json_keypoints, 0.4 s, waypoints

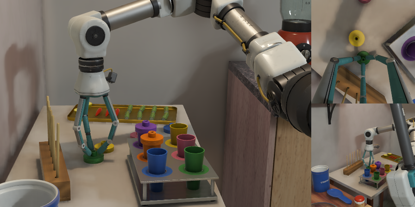R 552 -407 829, 0 0 -100, -26 97 0, 19, tips 0 -15 200, 14 8 200, -14 8 199. Camera 657 807 1301, -20 -94 -28, -98 21 1
{"arm": {"points": [552.2, -406.9, 949.2, 557.2, -425.7, 829.2, 547.1, -387.8, 829.3], "thumb": [0.0, -15.4, 199.8], "index": [14.3, 7.8, 199.5], "middle": [-14.2, 8.2, 199.2]}}

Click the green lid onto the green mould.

{"arm": {"points": [552.3, -406.9, 947.1, 554.9, -416.4, 827.0, 549.7, -397.0, 827.1], "thumb": [0.0, -10.5, 199.0], "index": [10.8, 6.2, 198.8], "middle": [-11.5, 6.4, 199.4]}}
